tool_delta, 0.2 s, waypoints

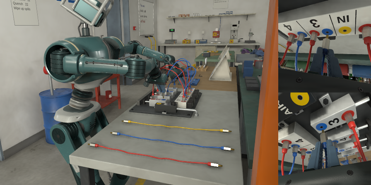R 128 357 1369, 34 83 45, -81 1 59, 11. L 279 354 1445, 43 74 -51, 77 -1 63, 11. Base. Camera 469, -1 26 97, 100 3 0

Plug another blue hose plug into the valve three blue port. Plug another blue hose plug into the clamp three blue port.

R500500500500500500490 L500500500500500500489
